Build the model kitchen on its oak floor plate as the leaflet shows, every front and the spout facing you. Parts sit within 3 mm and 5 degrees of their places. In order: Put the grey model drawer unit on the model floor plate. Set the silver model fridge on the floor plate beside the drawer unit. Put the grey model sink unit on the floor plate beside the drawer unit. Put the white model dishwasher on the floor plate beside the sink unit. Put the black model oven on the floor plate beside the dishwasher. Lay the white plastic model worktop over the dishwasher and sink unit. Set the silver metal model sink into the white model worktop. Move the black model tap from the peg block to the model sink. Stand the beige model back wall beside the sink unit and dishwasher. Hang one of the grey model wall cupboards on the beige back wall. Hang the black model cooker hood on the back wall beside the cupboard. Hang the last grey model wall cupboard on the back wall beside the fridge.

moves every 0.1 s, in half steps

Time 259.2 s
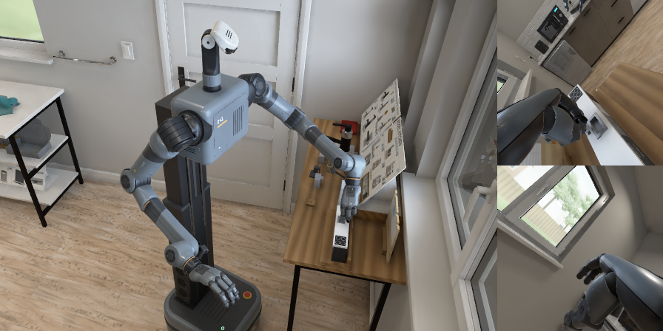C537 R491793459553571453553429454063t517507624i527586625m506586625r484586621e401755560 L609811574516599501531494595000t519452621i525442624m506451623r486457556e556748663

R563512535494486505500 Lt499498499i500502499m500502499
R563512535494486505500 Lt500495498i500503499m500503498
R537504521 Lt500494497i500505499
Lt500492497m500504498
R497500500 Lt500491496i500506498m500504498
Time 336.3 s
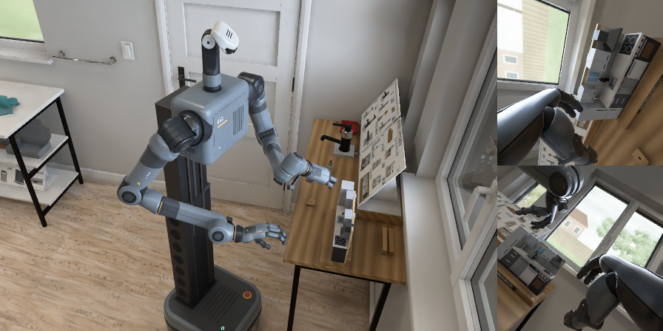C537 R532802528571571499571429499063t517507624i527586625m506586625r484586621e401756546 L581786596517578561403501526070t517497624i527410625m506410625r487460566e526767657

hold
hold
hold
hold
hold
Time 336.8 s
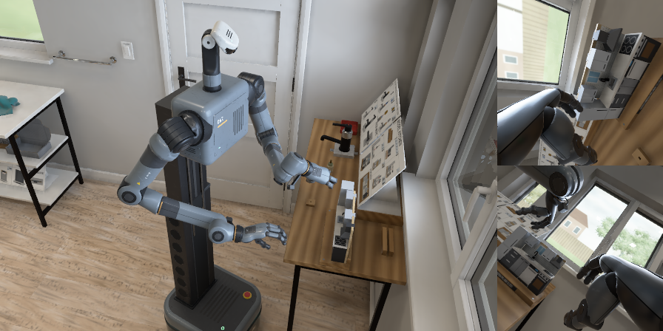C537 R532802528571571499571429499063t517507624i527586625m506586625r484586621e401756546 L581786596517578561403501526070t517497624i527410625m506410625r487460566e526767657

hold
hold
hold
hold
hold
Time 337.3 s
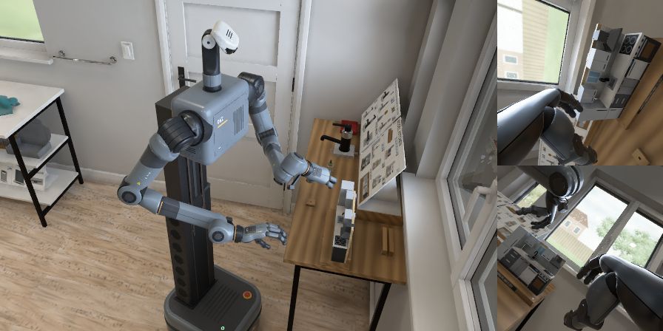C537 R532802528571571499571429499063t517507624i527586625m506586625r484586621e401756546 L581786596517578561403501526070t517497624i527410625m506410625r487460566e526767657

done
